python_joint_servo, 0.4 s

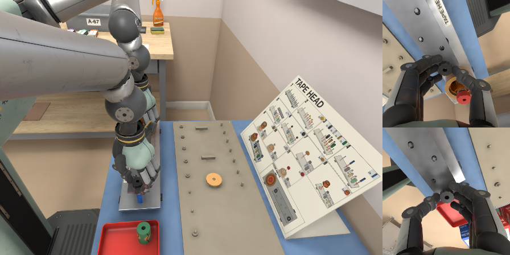R joints 129 34 -126 129 -61 16 -154, 416 -163 103, 0 0 -100, 90 -44 0, 25, tips 0 -21 145, 23 14 146, 0 22 147, -23 15 146. L joints 114 21 -107 120 -70 15 155, 417 52 102, 0 -2 -100, -83 56 -1, 24, tips 0 19 144, 23 -16 145, 0 -23 147, -23 -14 145. Torso joints 712. Base. Camera 476 -539 583, 14 77 -63, 99 -12 7
right.servo_j([2.250, 0.591, -2.202, 2.260, -1.056, 0.287, -2.691])
right.gripper.move(0.025)
right.move_thumb(0.000, -0.021, 0.145)
right.move_index(0.023, 0.014, 0.146)
right.move_middle(0.000, 0.022, 0.147)
right.move_ring(-0.023, 0.015, 0.146)
left.servo_j([1.997, 0.365, -1.870, 2.100, -1.230, 0.268, 2.706])
left.gripper.move(0.024)
left.move_thumb(0.000, 0.019, 0.144)
left.move_index(0.023, -0.016, 0.145)
left.move_middle(0.000, -0.023, 0.147)
left.move_ring(-0.023, -0.014, 0.145)
torso.move(0.712)
base.move(0.000, 0.000, 0.000)

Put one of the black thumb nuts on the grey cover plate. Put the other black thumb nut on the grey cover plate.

right.servo_j([2.206, 0.609, -2.149, 2.256, -1.109, 0.274, -1.750])
right.gripper.move(0.010)
right.move_thumb(0.000, -0.015, 0.144)
right.move_index(0.023, 0.015, 0.146)
right.move_middle(0.000, 0.014, 0.145)
left.servo_j([2.064, 0.337, -1.942, 2.107, -1.156, 0.293, 1.778])
left.gripper.move(0.009)
left.move_thumb(0.000, 0.013, 0.142)
left.move_middle(0.000, -0.012, 0.144)
left.move_ring(-0.023, -0.015, 0.145)
torso.move(0.711)
